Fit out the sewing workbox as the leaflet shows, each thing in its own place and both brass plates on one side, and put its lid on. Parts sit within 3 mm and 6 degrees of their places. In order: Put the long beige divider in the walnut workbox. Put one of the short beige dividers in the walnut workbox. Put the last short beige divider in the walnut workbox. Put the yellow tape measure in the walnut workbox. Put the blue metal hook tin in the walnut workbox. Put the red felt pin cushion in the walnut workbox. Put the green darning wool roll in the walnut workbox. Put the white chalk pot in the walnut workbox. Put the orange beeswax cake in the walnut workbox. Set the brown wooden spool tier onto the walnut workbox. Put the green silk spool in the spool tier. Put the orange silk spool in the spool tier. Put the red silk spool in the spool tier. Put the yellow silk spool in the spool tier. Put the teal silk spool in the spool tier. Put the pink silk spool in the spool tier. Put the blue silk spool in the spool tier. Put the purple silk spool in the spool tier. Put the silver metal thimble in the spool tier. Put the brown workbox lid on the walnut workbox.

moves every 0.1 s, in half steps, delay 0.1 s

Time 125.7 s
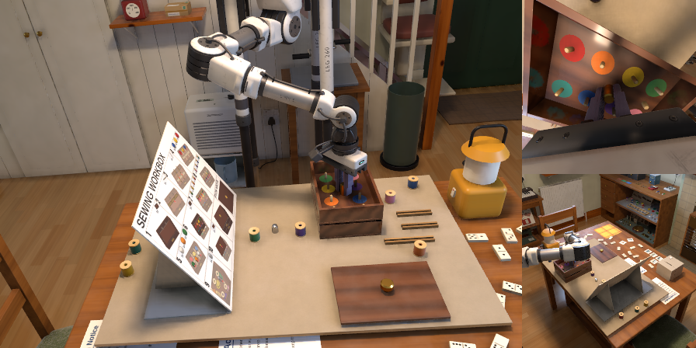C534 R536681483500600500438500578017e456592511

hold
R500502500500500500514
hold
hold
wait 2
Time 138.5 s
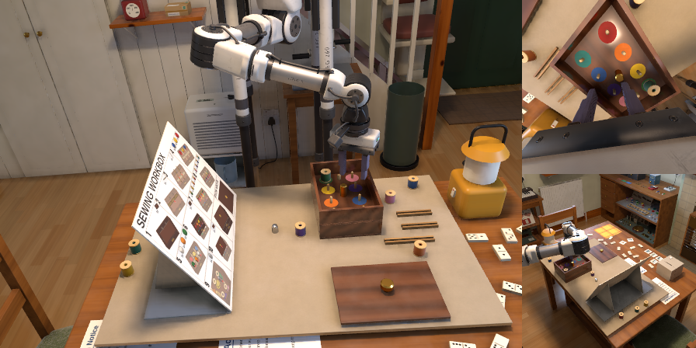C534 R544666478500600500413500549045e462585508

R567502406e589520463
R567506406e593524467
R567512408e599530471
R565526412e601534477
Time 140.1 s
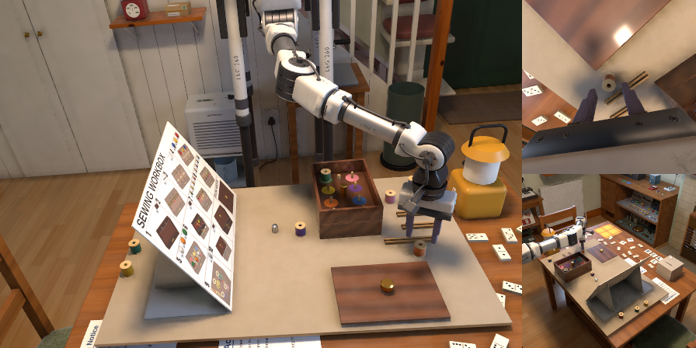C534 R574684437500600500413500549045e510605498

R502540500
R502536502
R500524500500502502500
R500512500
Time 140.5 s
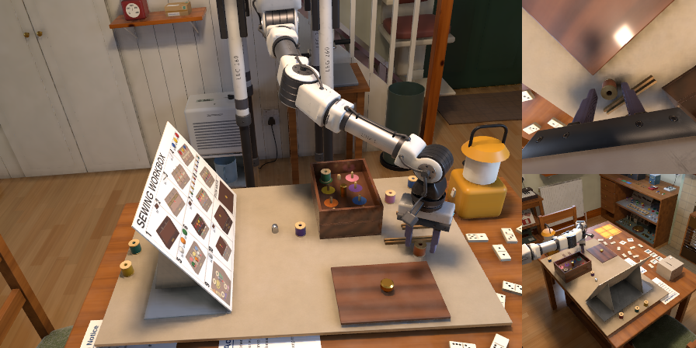C534 R574691437500600500413500549045e511609498

R500504500500500500500
hold
R500500500500500500495
R500500500
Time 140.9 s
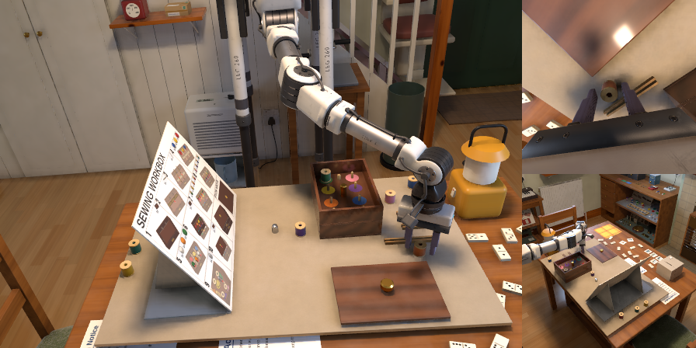C534 R574692437500600500413500549045e512610499

hold
hold
R500500500500500500495
Re502492500
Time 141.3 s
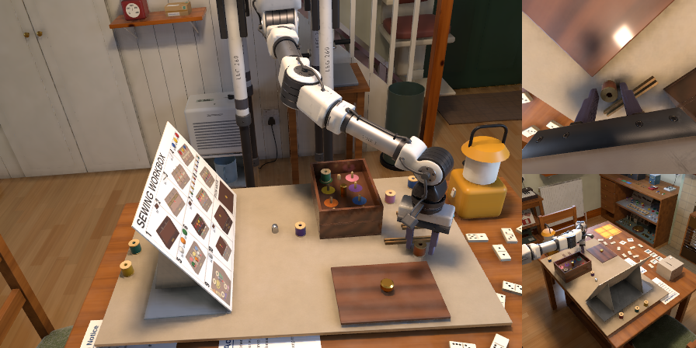C534 R574692437500600500413500549040e512610499

R500500500500500500495
hold
R500500500500500500495
hold
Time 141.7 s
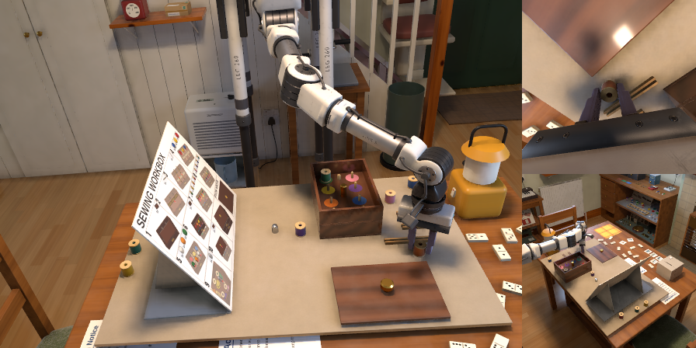C534 R574692437500600500413500549027e513609499

R500500500500500500495
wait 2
R500484500
R500464500
R496438502
R492422506
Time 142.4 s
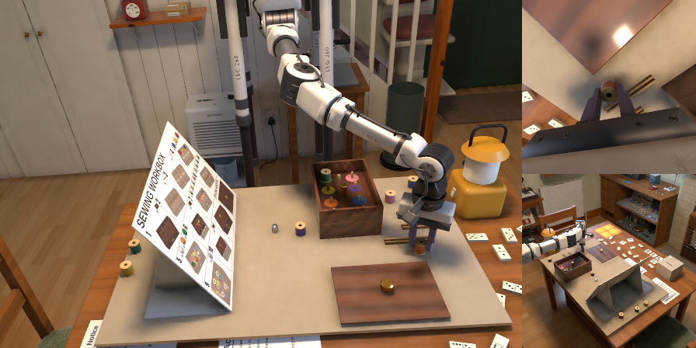C534 R574689437500600500413500549027e512607498

R484416511e460450495
R477424519e456448497
R469438525e446454500
R463450531
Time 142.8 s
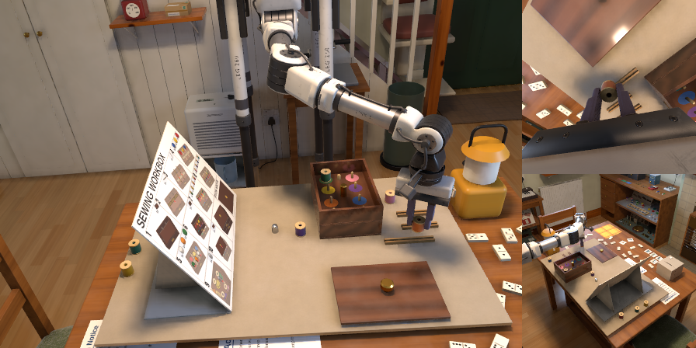C534 R571673440500600499413500549027e503598497

R453466536
R444478544
R432490554e411478517
R424496561e405476525
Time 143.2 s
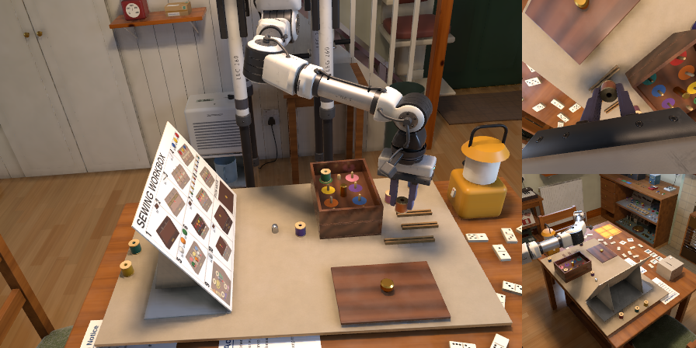C534 R562665447500600499413500549027e489591499

R418500565e403480531
R418502565e405484537
R418502565e409484541
R420504565e412486545
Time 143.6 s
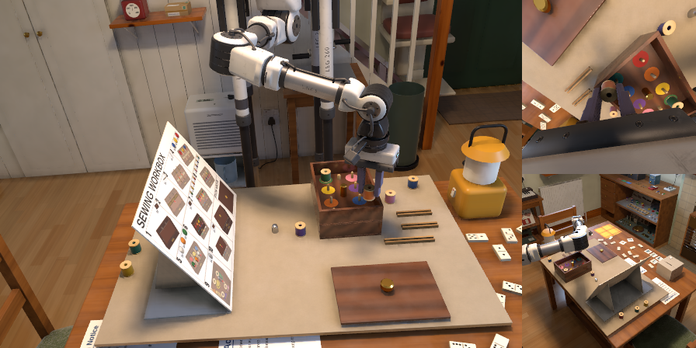C534 R547664459500600499413500549027e469587505

R426508560e422488545
R438512550
R457514535
R473516521500502500500
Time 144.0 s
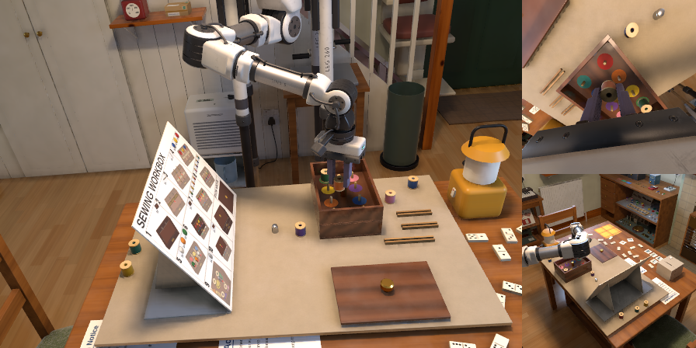C534 R530666473500600499413500549027e453585514

R488512510
R496504502500500500500
hold
hold
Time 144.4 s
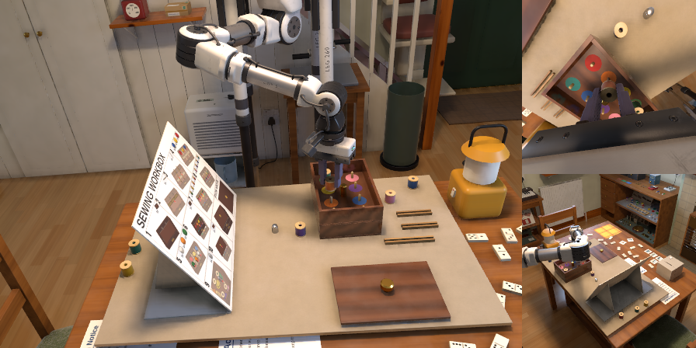C534 R527668476500600499413500550027e450585516

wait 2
R500502500
R500508500
R500512500
R502512500
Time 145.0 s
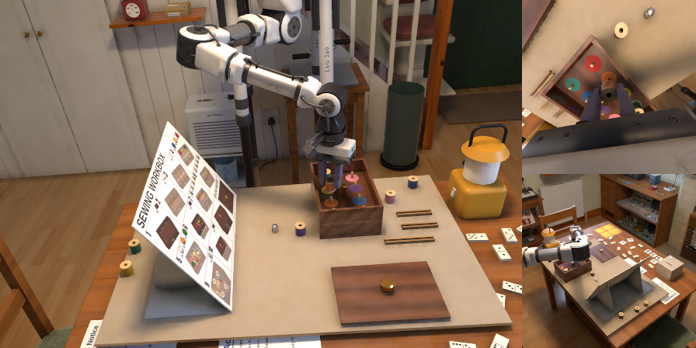C534 R527669475500600500413500550027e450586516

R502512500
R500512500
R500512500
R500512500
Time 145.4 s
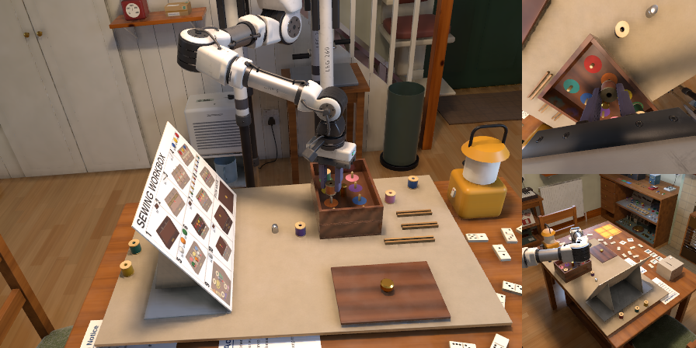C534 R527671475500600500413500550027e450587515

R500512502
R500512500
R500512500
R500512500
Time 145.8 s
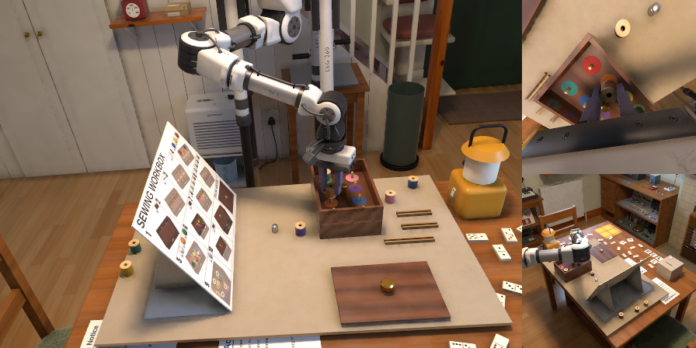C534 R527673476500600500413500550027e450589515

R500512500
R500512500e504500496
R500512500
R500512500
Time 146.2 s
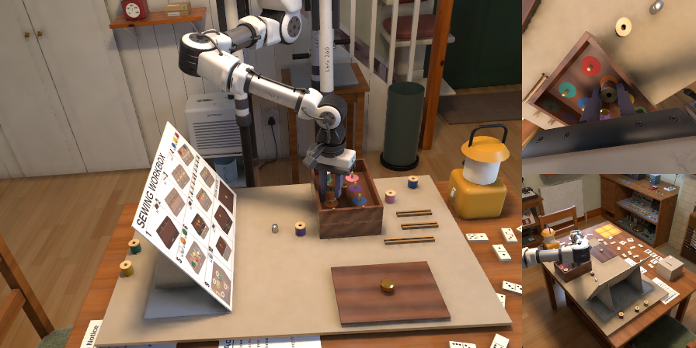C534 R527676476499600500413500550027e451590515

R500512500
R500512500
R500512500
R500508500
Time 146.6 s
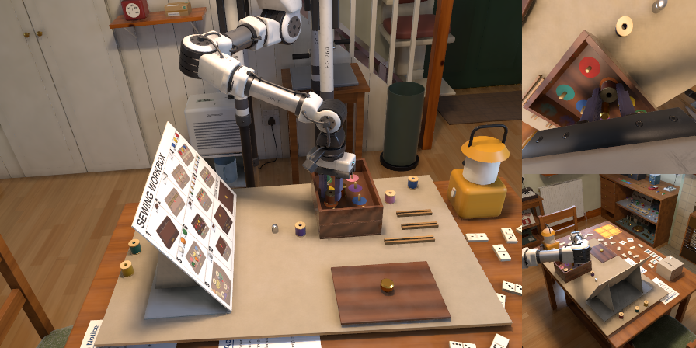C534 R527679476500600500413500550027e451591515

R500504500
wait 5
R500502498
hold
hold
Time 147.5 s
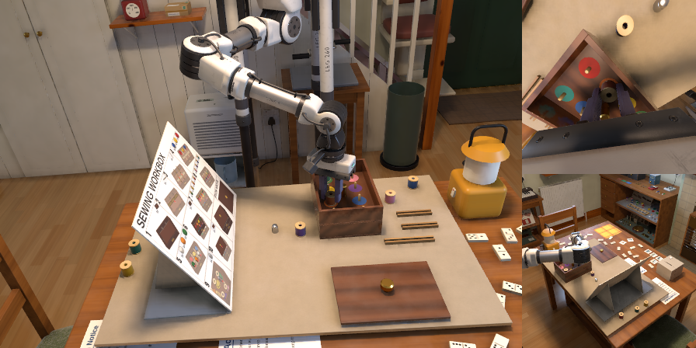C534 R527680476500600500413500550027e451592514

R500502500500500500514
R500502500500500500507
hold
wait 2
R500500500500500500495
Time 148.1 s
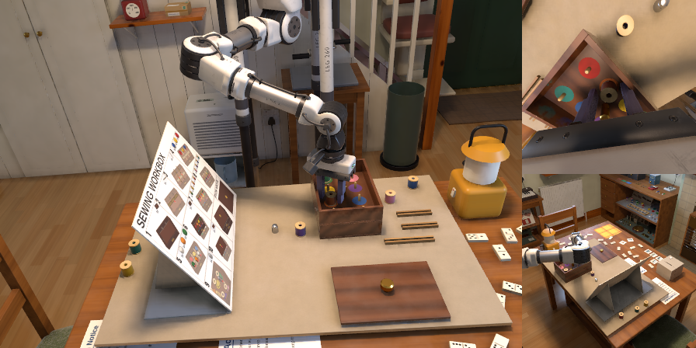C534 R527680475499600500413500550036e451592514

hold
hold
hold
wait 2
R500482500
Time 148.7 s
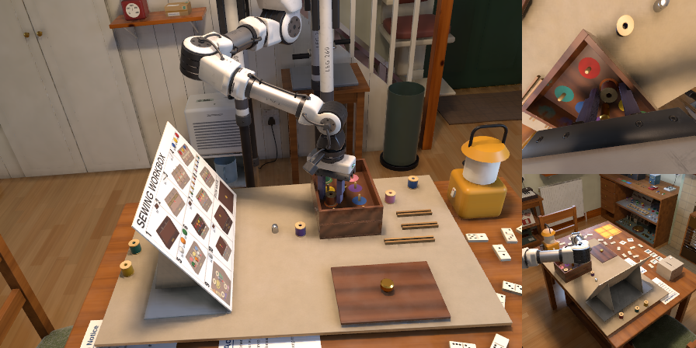C534 R527680475499600500413500550036e451592514

R500458500500500500508
R500428500e496458508
R500406500500502500500e494446512
R500392500500504500500e491444516
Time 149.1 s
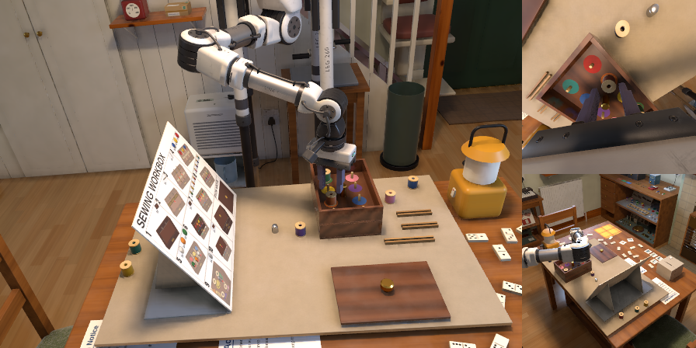C534 R527669475499600500413500550039e450588515

R500388500500508498500e493442518
R500388500502512498500e497442518
R500386500502514500500e501444516
R498390500502514500500e501448516
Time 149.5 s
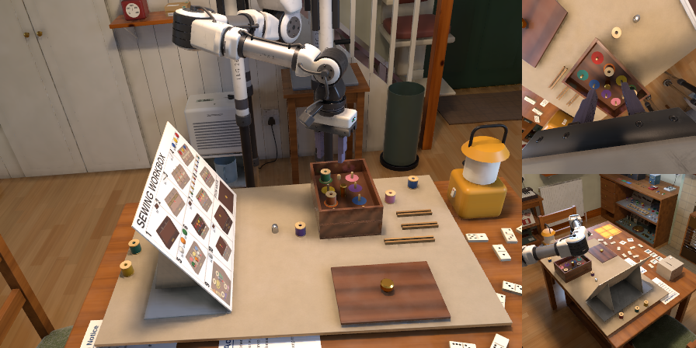C534 R527646476500600500417500556044e449575519

R494396500502516500500
R482410501502514498500e489484516
R468424501502514498500e479498519
R450444500502512498500
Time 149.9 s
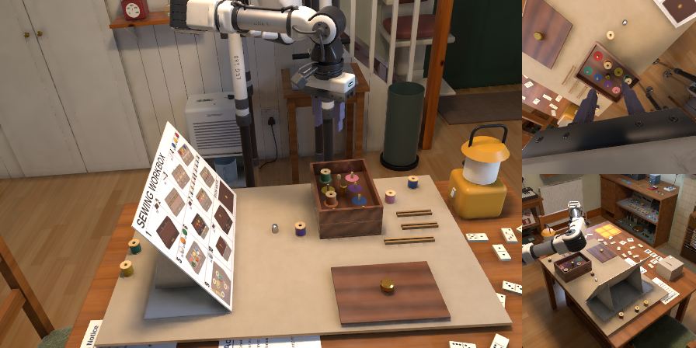C534 R525625476501600501423501564044e448567523

R434458502502512500500
R416476505502514500500
R402488505502516500500e448502558
R392498506502516498500e446504566
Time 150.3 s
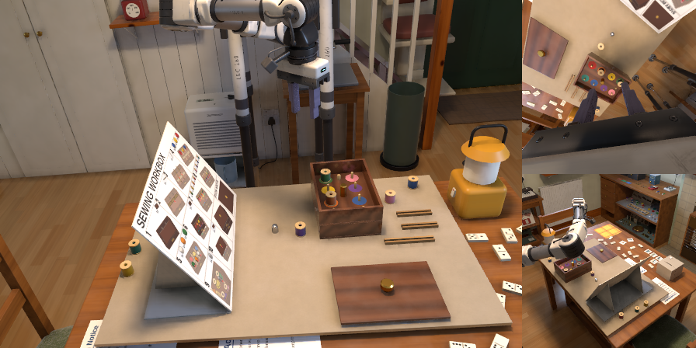C534 R512617476502600501429500570044e440567530

R388500506502516498500e448508568
R386500506502516498500e454512566
R386500504502518500500e460512563
R386500504502518500500e464510561
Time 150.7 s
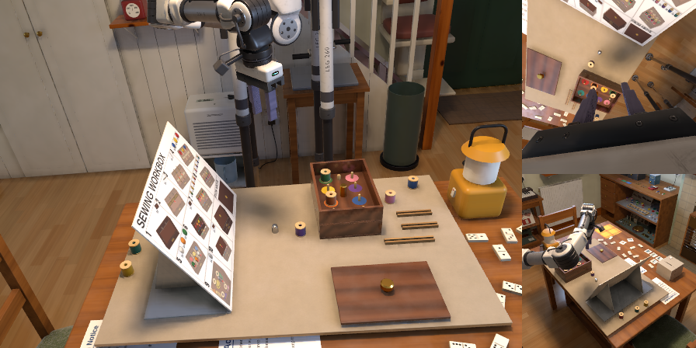C534 R486617478504600503439500579044e429569545

R386500506502516500500e470504561
R386500506500516498500e478494559
R388500506500518498500e482496553
R388500506502518500500e482504545
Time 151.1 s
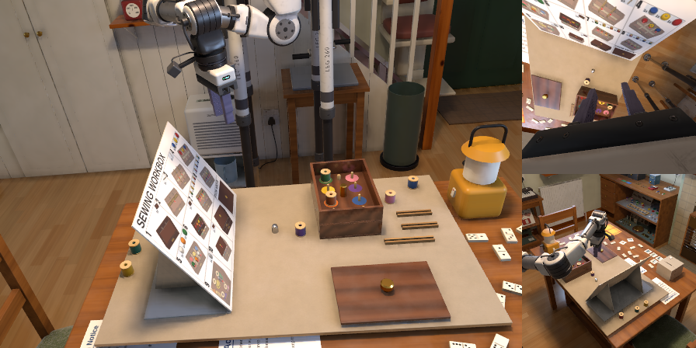C534 R465617479505600503447500585044e423570557

R386502504502516500500e485510538
R386502504500516498500e487510532
R386500506500518498500e491506528
R386500506500518500500e491508520
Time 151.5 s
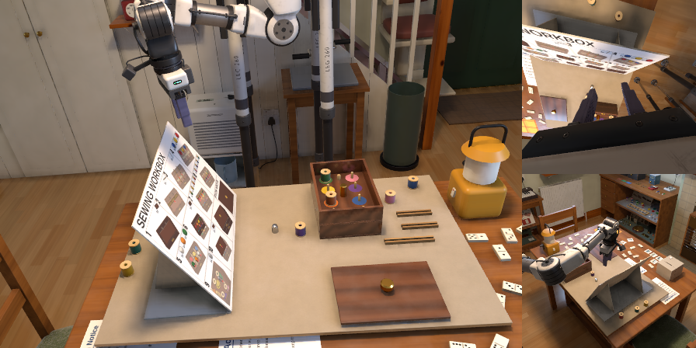C534 R442617480507600503458500591044e420571566

R388502504500516500500e496506512
R396508505502514500500
R406516505502514500500
R424534503500514500500
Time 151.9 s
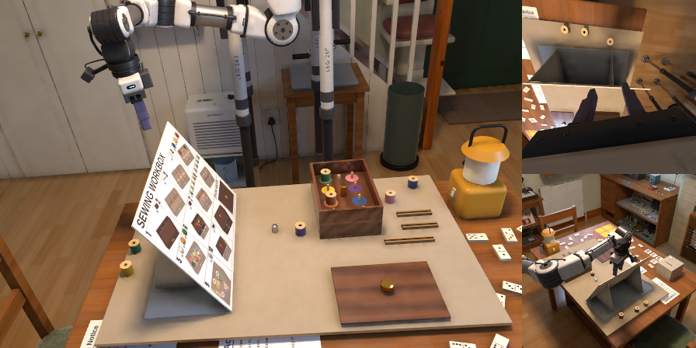C534 R416618482509600503471500596044e419573569

R442550502500512500500e494526502
R462568501500512500500e492530502
R480582499500514498500e492536504
R492600500500516498500e490548508
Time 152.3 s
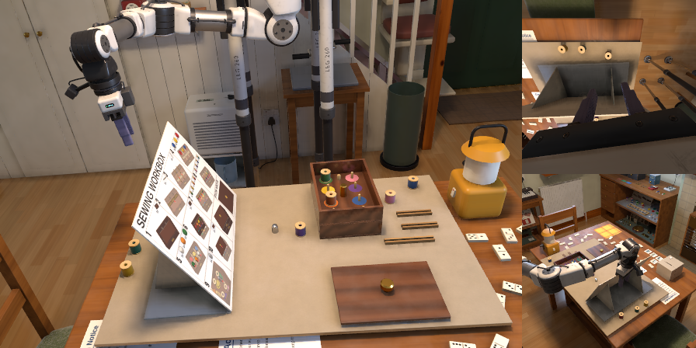C534 R405629482510599502480500598044e417579569

R498610500500516500500
R502614498500516500500
R502614498500516498500
R502614500498514498500
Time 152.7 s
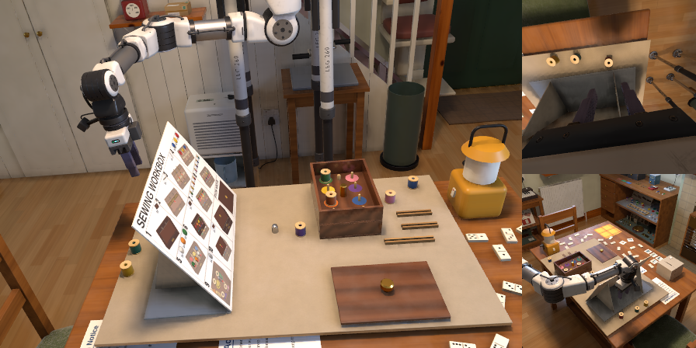C534 R404649482511599502490499599044e415590569

R502612500498512498500
R500602500500508500500e504552496
R500590500500506500500e504542492
R500566500
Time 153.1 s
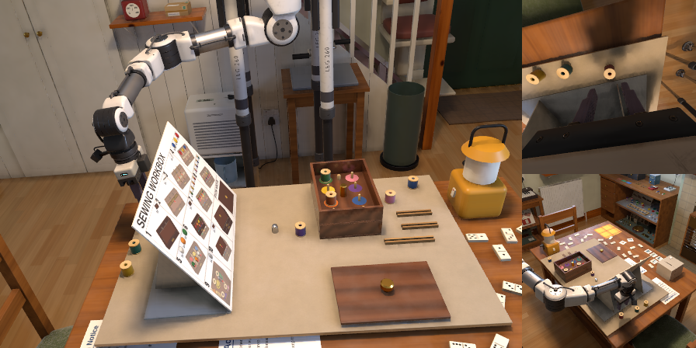C534 R405675482512599500499500600044e416604569

R500544500
R500520500
R500506500
hold
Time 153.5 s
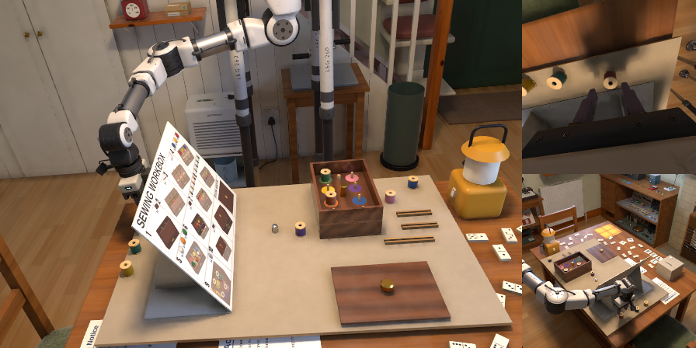C534 R405683482512599500500500600044e416609569

R500500500
R500502500
R500512502
R500522504
R500532504
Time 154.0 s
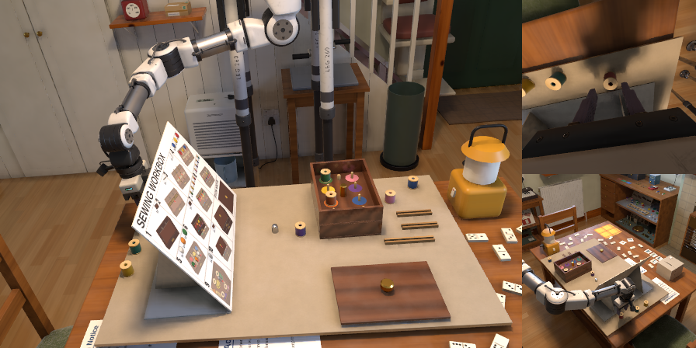C534 R405684482512599500500500600044e416609569

R498538504
R500534502
R500524500
R500512500
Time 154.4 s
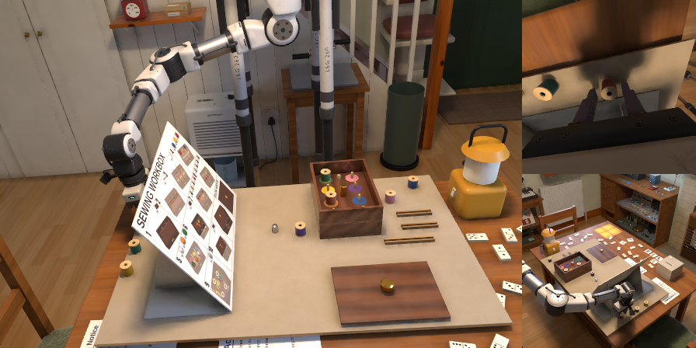C534 R405691483512599500500500600044e417613569

hold
hold
R500500500500500500495
hold
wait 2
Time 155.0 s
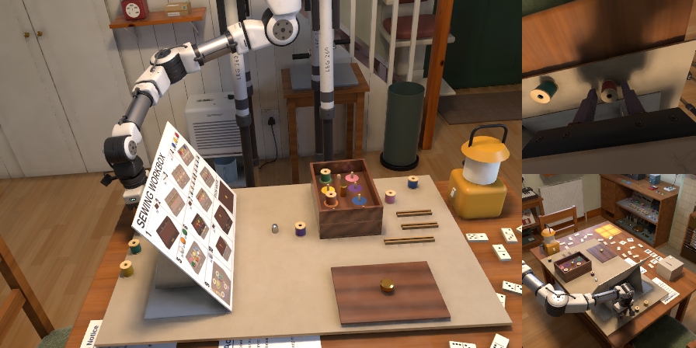C534 R405692483512599500500500600044e417614569

R500500500500500500495
hold
R500500500500500500495
hold
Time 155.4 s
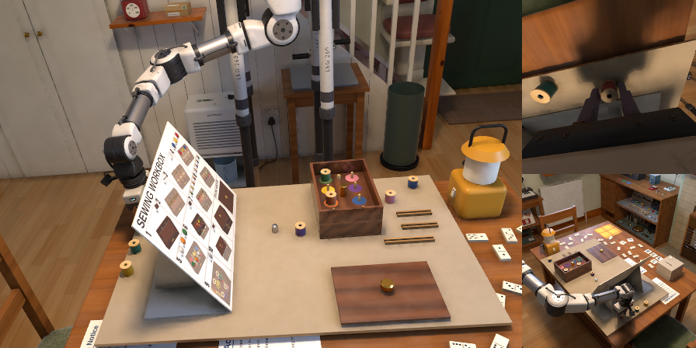C534 R405692483512599500500500600034e417614569

R500500500500500500495
hold
hold
hold
R500482500500500500495e496482500
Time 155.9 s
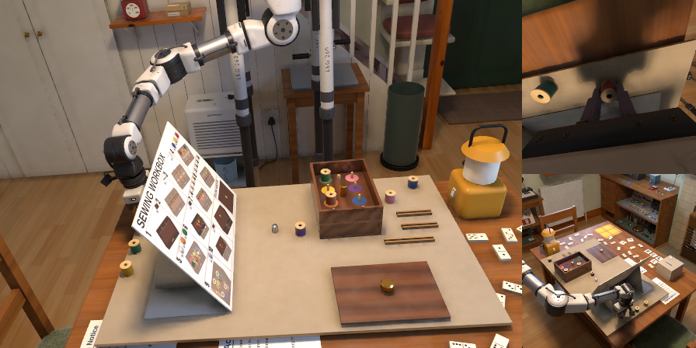C534 R405692483512599500500500600027e417614569

R500460500
R498428500
R500406500
R500390500e494442508
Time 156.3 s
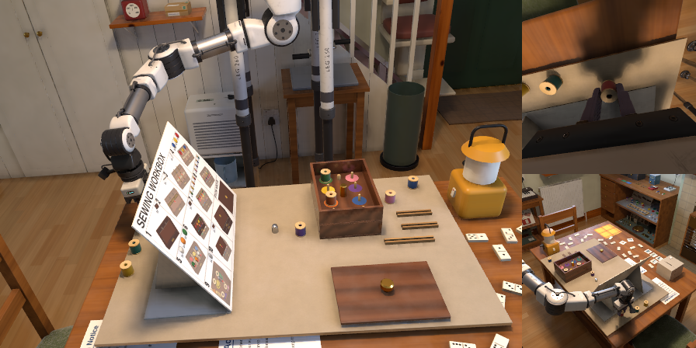C534 R405685483512599500500500600027e416610570

R500388500e494438504
R500386500e498440502
R500388500e500442504
R500386500
